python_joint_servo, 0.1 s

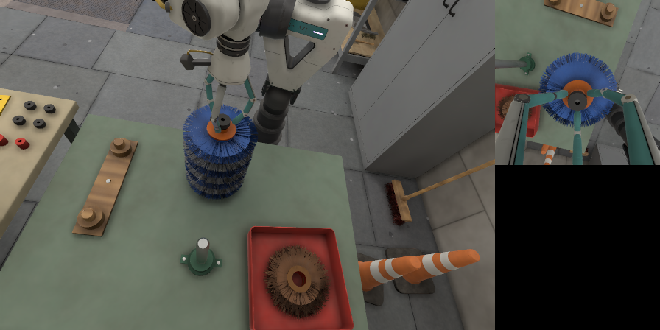R joints 131 52 -105 122 -65 90 74, 369 -145 302, 0 0 -100, -99 10 0, 46, tips 0 -29 199, 26 14 199, -26 15 200. Torso joints 286. Base. Camera 785 -73 782, -54 3 -84, -22 96 17
arm.servo_j([2.290, 0.900, -1.840, 2.136, -1.128, 1.569, 1.288])
arm.gripper.move(0.046)
arm.move_thumb(0.000, -0.029, 0.199)
arm.move_index(0.026, 0.014, 0.199)
arm.move_middle(-0.026, 0.015, 0.200)
torso.move(0.286)
base.move(0.000, 0.000, 0.000)

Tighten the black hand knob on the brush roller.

arm.servo_j([2.217, 0.908, -1.753, 2.133, -1.149, 1.614, 0.644])
arm.move_middle(-0.026, 0.014, 0.200)
